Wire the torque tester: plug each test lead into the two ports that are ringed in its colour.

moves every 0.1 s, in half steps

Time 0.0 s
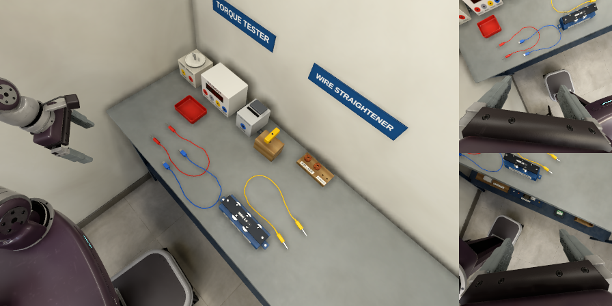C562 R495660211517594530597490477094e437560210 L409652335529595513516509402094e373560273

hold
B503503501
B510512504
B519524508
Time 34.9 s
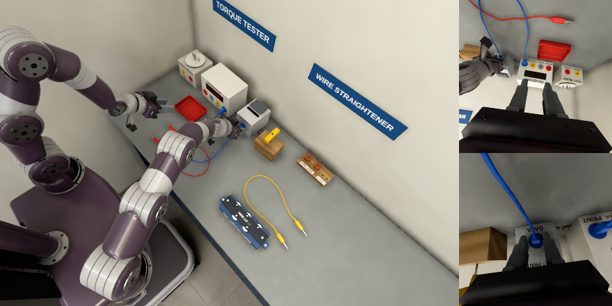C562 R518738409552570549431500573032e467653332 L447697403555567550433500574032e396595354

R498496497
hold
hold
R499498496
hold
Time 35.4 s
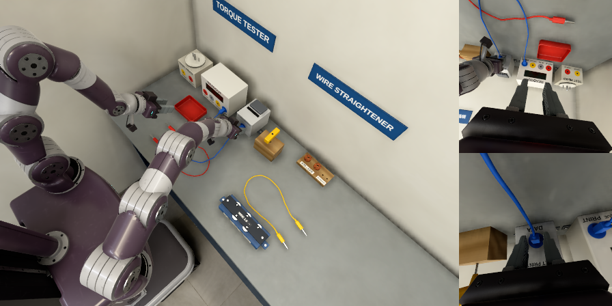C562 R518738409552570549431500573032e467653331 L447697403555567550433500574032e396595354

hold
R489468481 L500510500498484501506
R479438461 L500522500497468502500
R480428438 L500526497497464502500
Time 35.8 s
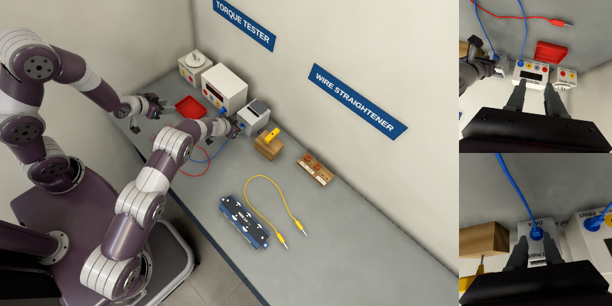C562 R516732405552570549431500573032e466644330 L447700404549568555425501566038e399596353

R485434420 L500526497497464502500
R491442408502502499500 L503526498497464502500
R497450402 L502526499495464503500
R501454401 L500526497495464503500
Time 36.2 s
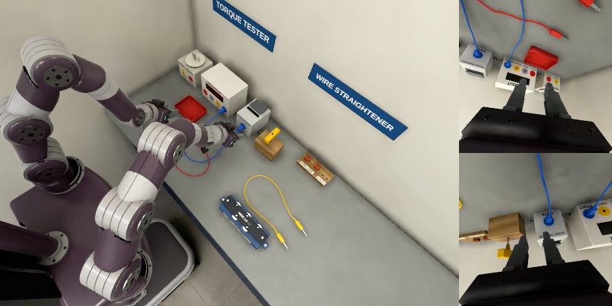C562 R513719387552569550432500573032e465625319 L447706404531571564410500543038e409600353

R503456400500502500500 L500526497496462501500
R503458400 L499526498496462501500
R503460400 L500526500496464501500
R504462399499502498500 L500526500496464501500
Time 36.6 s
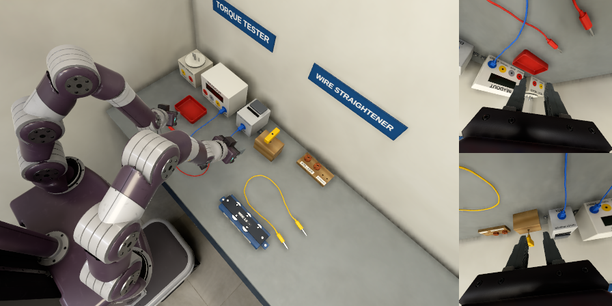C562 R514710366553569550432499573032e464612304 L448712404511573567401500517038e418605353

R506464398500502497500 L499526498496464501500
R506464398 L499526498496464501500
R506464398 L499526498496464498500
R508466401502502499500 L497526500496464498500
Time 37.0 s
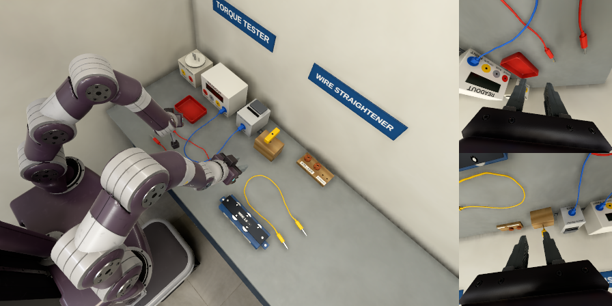C562 R515702344554568550432500573032e461603288 L448718404493575565401500489038e426612354

R509470405 L497526500494464499500
R508478421 L497528500494464499500
R509484440 L497528500496464498500
R507490465 L497526502496464498500
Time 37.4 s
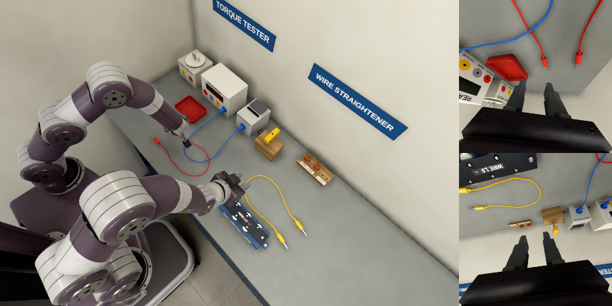C562 R517698328554567551432499574032e459599277 L447725404476578558407500462038e431619356

R503496483499500498500 L497526502496464498500
R500498493 L494528502496464498500
L494526502497466495500
L491526501497466495500
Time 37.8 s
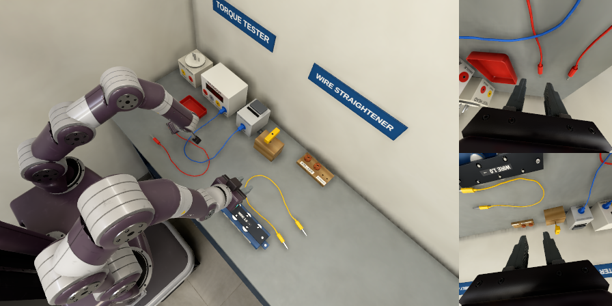C562 R518697325555567550432500574032e459598276 L447731405463580548421500438038e435626360

L491522501498468497500
L494514502499480498500
L497504502499492498500
hold
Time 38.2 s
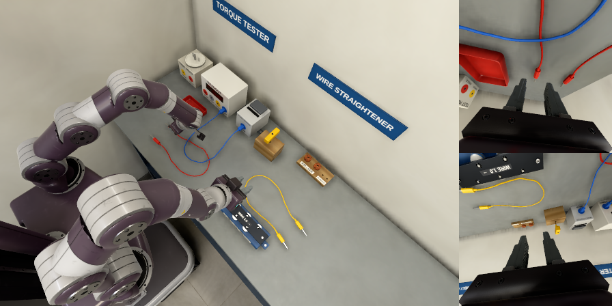C562 R518697326555567550432500574032e459598276 L446734405457581540432500426038e436631363

hold
hold
hold
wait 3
R496498501 L497500500
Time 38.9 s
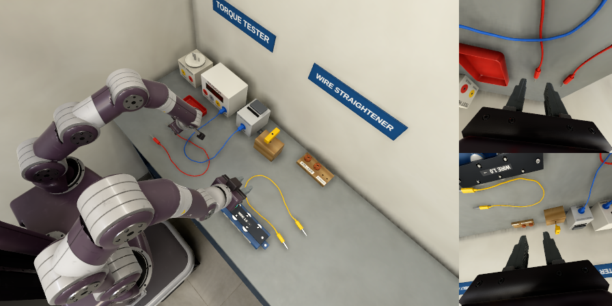C562 R518697326555567550432500574032e459598276 L446734405457581540432500426038e436630363

L496500501
hold
hold
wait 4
L483520510511500512500
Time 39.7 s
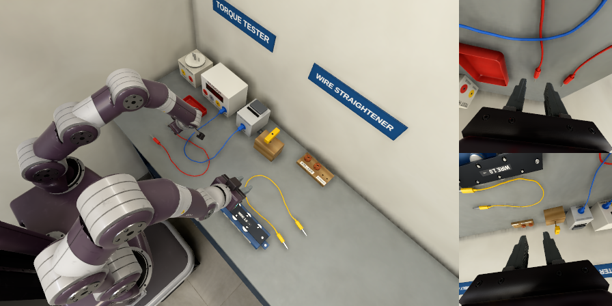C562 R517697326555567550432500574032e459598276 L445734406457581540432500427038e436630363

L469542519519500521500
L471546518516500518500
L480540514509502509500
L487530506
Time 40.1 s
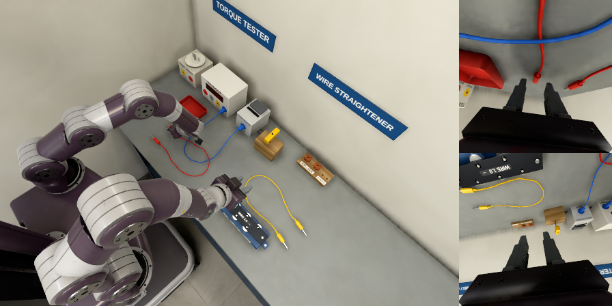C562 R517697326555567550432500574032e459598276 L440743410448571548432500427038e440642365

L491522501
L496510501500500500500
hold
hold
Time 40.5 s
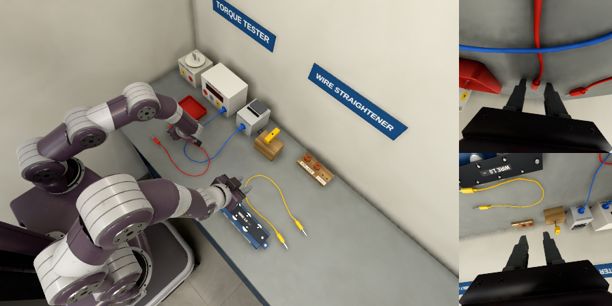C562 R517697326555567550432500574032e459598276 L440747410448571548432500427038e440645366

L499498498500500500462
hold
hold
hold
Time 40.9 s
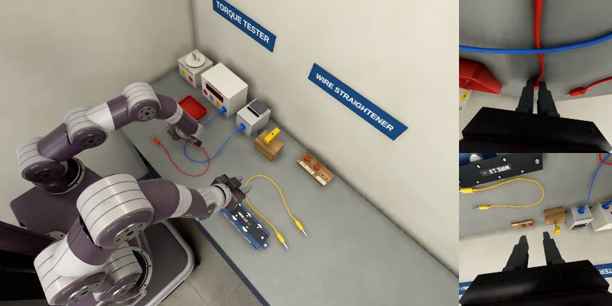C562 R517697326555567550432500574032e459598276 L440746410448571548432500427014e440645366

hold
hold
L498462501
L498426504502502499500
L497422507500512500500
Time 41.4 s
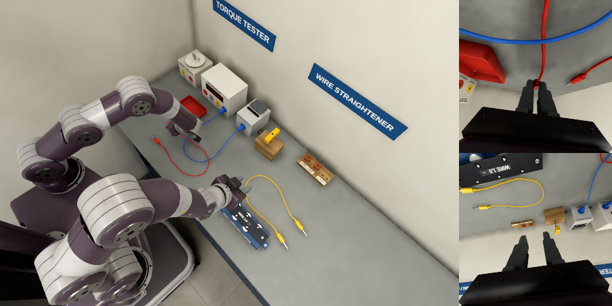C562 R517697326555567550432500574032e459598276 L440737411450571549430500428014e438638365

L498440514501522502500
L499454520501530502500
L501464522500534500500
L501470526500536500500
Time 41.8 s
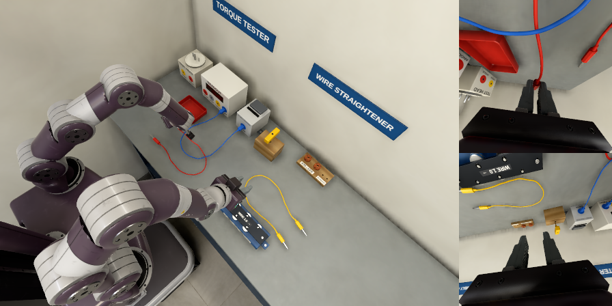C562 R517697326555567550432500574032e459598276 L440728415462571560415500447014e433627363

L504472529500536500500
L505476531500536500500
L504480534502536499500
L505484535502536499500
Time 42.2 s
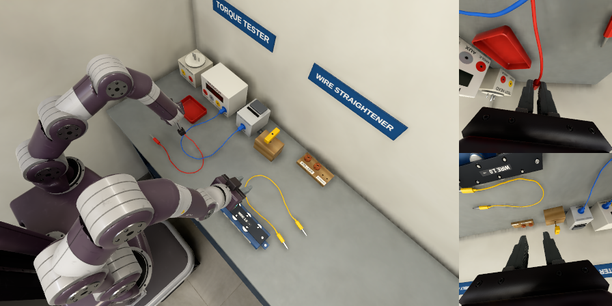C562 R517697326555567550432500574032e459598276 L442723423480571568404500472014e428621365

L505488535500536500500
L508488536500538500500
L510490535500538500500
L512492534502536499500
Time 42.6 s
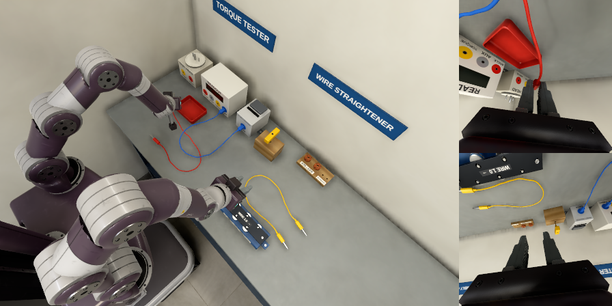C562 R517697326555567550432500574032e459598276 L444721430499571570400500499014e422618369

L513492535502536499500
L515494536500538500500
L519496533500538500500
L521498529502538499500
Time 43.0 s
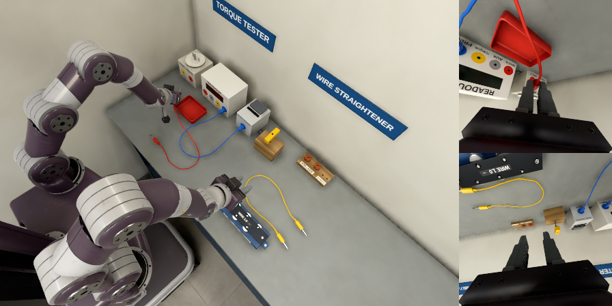C562 R517697326555567550432500574032e459598276 L448721438519571568404500527014e416618374

L522496528502538499500
L526498526500536500500
L531498522500536500500
L533500518502538499500
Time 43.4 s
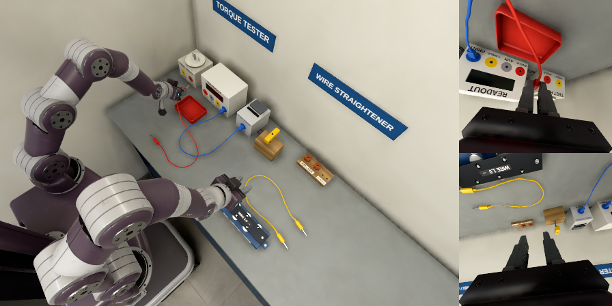C562 R517697326555567550432500574032e459598276 L454721444537571560415499553014e411620379

L534502513500536500500
L532500507500532500500
L528500502500528500500
L522500499500520497500
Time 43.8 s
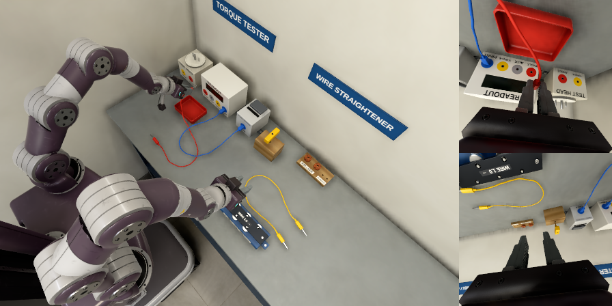C562 R517697326555567550432500574032e459598276 L461722445549571550429500570014e410623383

L513500498502514499500
L506498498
L502496499500502500500
hold
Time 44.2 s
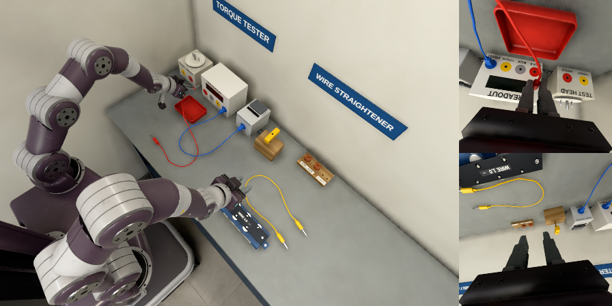C562 R517697326555567550432500574032e459598276 L462722445552571548432500573014e410624384

hold
hold
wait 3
L503532500500502500500
L508562504
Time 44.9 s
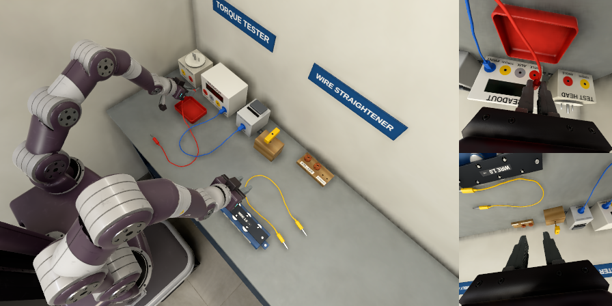C562 R517697326555567550432500574032e459598276 L463725445552571548432500574014e410626385

L507564507502502499500
L507552507
L507536507
L510522507
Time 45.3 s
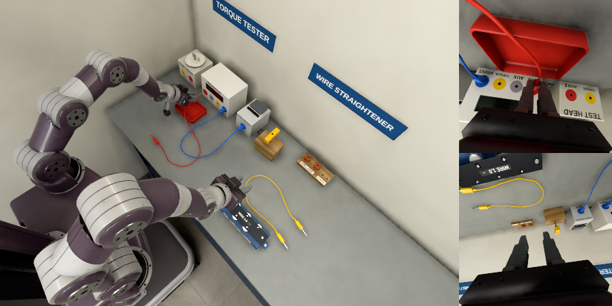C562 R517697326555567550432500574032e459598276 L465738447552571547433500574014e413637389

L510510507
L510502507
L510496507
L507496507
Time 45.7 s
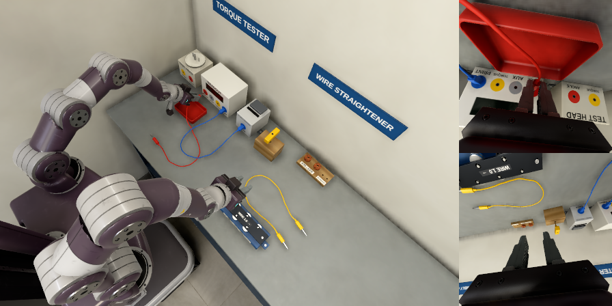C562 R517697326555567550432500574032e459598276 L467739449552571548433500574014e414640390

L509498509
L511498509
L508496504
hold
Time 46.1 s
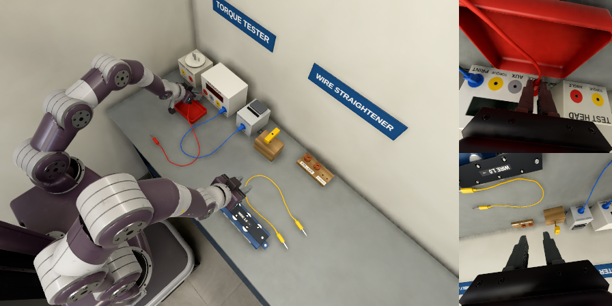C562 R517697326555567550432500574032e459598276 L469739451552571548433500574014e415641390

L499498498
hold
L500498500
L506498505
L513498511
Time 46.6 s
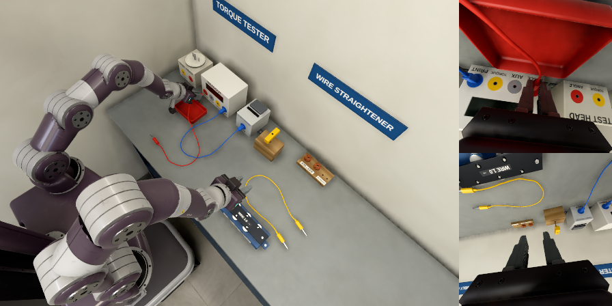C562 R517697326555567550432500574032e459598276 L470739452552571547433500574014e415642390

L518494514502500496500
L523492518504500495500
L526490523504500495500
L531490530
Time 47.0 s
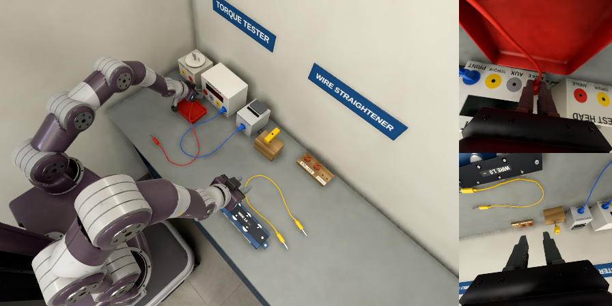C562 R517697326555567550432500574032e459598276 L473739455552571547433500574014e416644391

L523490523
L516490516
hold
hold
L518490514
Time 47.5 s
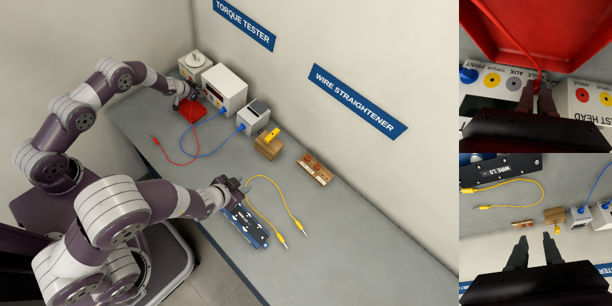C562 R517697325555567550432500574032e459598276 L473739455552571547433500574014e417645391

L519490516
hold
hold
L511494509
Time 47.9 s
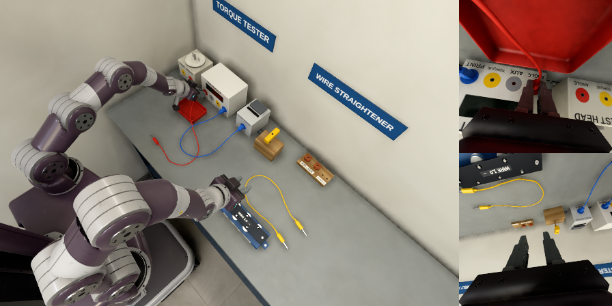C562 R517697325555567550432500574032e459598276 L474739455552571547433500574014e417645391

L504496502503502498500
L500498500
L498500497
L499500496500500500500
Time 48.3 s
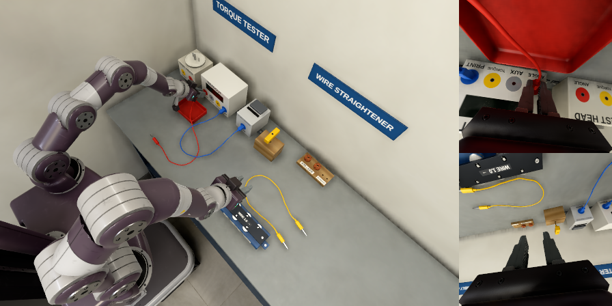C562 R517697326555567550432500574032e459598276 L473739455553570547433500574014e417644391

hold
hold
hold
L497500495500500500518
hold
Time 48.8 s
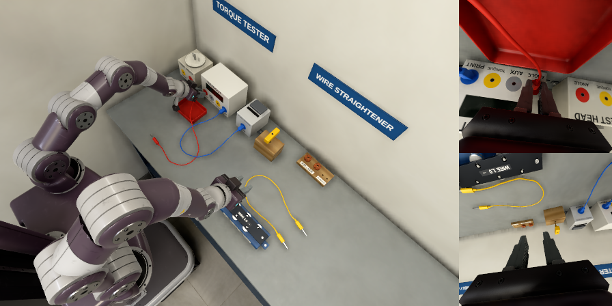C562 R517697326555567550432500574032e459598276 L473739455553571548433500574016e417644391

hold
hold
hold
hold
L484468482500500500506
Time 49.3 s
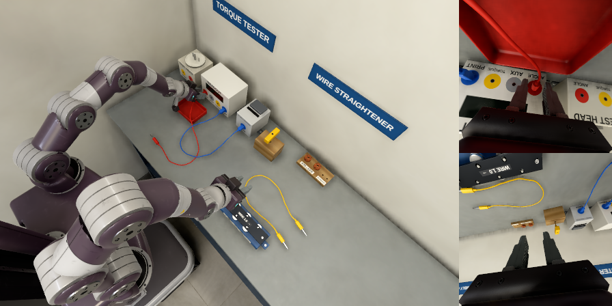C562 R517697326555567550432500574032e459598276 L473739455553571547433500574032e416644391

L473442465500498497500
L476448463509492489500
L482470471517486483500e500476483
L483484480524484478500e507500490
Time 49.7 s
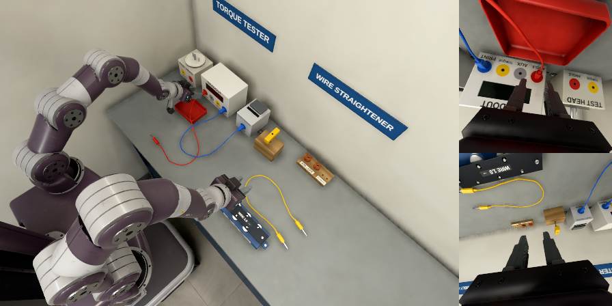C562 R517697326555567550432500574032e459598276 L469730449554565553430501572038e414634387

L486488483527486476500e510516493
L485490479527484479500e515522490
L483486473525480480500e523520484
L476486463515474490500e529506472
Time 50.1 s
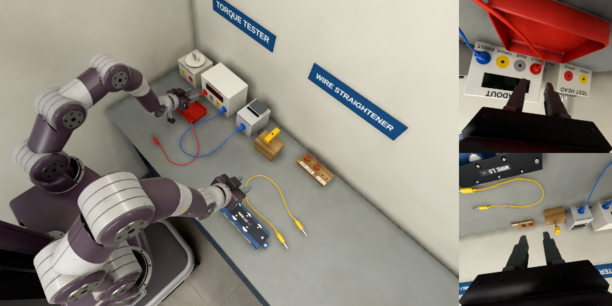C562 R517697326555567550432500574032e459598276 L465727444555543572421500561038e418637384

L474488453503466498500e535488456
L474490450495464503500e537478449
L474492450491464504500
R499498498 L474494450490462503500
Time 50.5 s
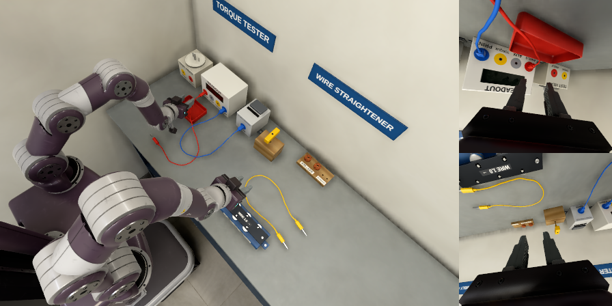C562 R517697326555567550432500574032e460597276 L460725435538543582409500542038e425633374

L472498451488462504500
L472500451485464503500
L475500451484464502500
L475502451482464503500
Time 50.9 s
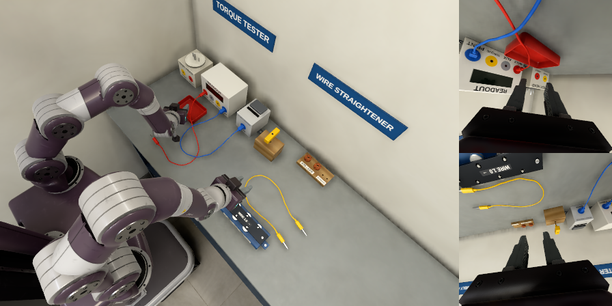C562 R517697326555567550432500574032e460598276 L453725424511553584401500513038e430628364

L474502453481466501500
L475504454482466498500
L475504454482466498500
L474506453482466498500
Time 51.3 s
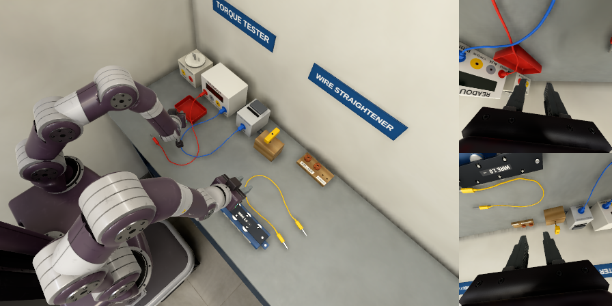C562 R517697326555567550432500574032e460598276 L448726415493562578400500491038e432624359

L472506454482466496500
L472508454484466494500
L472510454484464494500
L472510454485464493500
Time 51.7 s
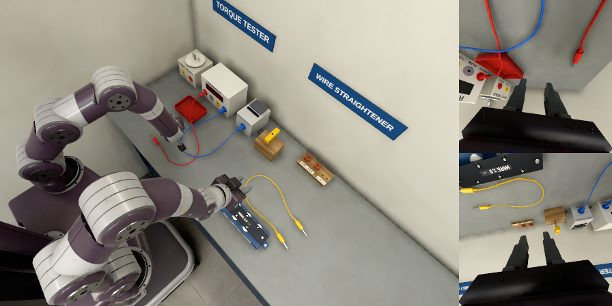C562 R517697326555567550432500574032e460598276 L441728404474573564407500463038e432621356

L471512452487464492500
L470514450488464494500
L469518453490464493500
L470522458493464493500
